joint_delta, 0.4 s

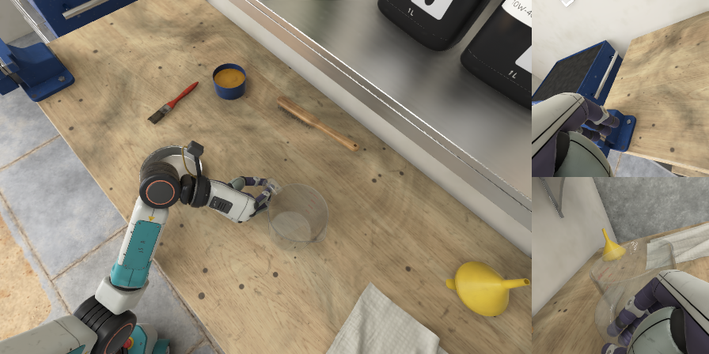R joints 17 12 27 110 -48 -85 114, 427 -599 998, 59 -61 -52, -72 -69 0, 5, tips 16 36 122, 21 56 121, 4 56 123, -12 52 120, -27 54 107. L joints 95 16 -68 105 59 -107 77, 504 -44 1179, 0 0 -100, -100 0 0, 93, tips 15 10 122, 21 -103 119, 4 -105 123, -13 -106 119, -28 -102 98. Torso joints 432. Camera 167 -588 1587, 44 -1 -90, 4 -100 3

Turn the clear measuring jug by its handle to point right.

R375507561630693574399495t500515494i500496499m500495498r500499500l500500500 L500500500501499500501500
